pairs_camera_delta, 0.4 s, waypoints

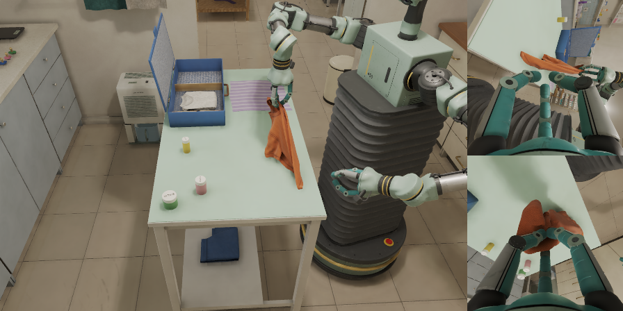R 170 -204 1421, 1 75 66, 46 58 -67, 4, tips 0 -5 148, 9 6 148, -12 7 148. L 343 72 1236, -71 -12 70, -57 -48 -66, 16, tips 0 16 147, 14 -8 147, -13 -8 146. Base. Camera 1855, -1 -75 -66

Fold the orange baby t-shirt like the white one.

R: position x=+19 y=-15 z=-2 rotation rx=-0.1 ry=-2.1 rz=-1.5 grip=+11 thumb thumb_x=+0 thumb_y=+19 thumb_z=-12 index index_x=-23 index_y=-14 index_z=-17 middle middle_x=+25 middle_y=-15 middle_z=-17 | L: position x=+0 y=+0 z=+0 grip=-1 index index_x=+0 index_y=+0 index_z=+0 middle middle_x=+0 middle_y=+0 middle_z=+0 | base forward=+0 left=+0 turn_left=+0.0
